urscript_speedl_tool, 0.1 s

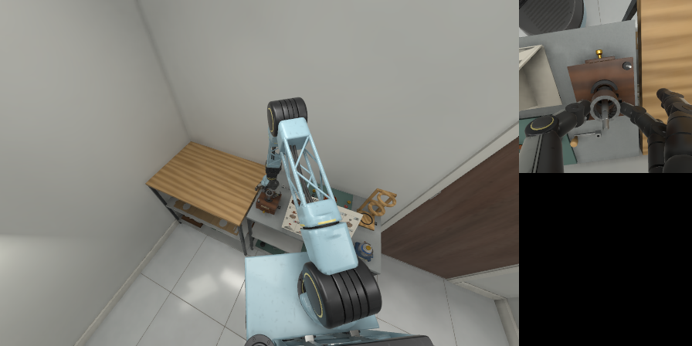R 71 1034 684, -2 100 2, -82 -3 57, 45, tips 0 -36 175, 30 95 176, 0 33 178, -30 97 176. Base. Camera 1187, 0 77 64, 100 0 0

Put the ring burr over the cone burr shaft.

speedl(in_tool([-0.001, 0.001, 0.007, 0.00, 0.00, 0.00]), a=5)
rq_move(204)
set_thumb([0.000, 0.000, 0.000])
set_index([0.000, 0.000, 0.000])
set_middle([0.000, 0.000, 0.000])
set_ring([0.000, 0.000, 0.000])
set_base([0.000, 0.000, 0.00])
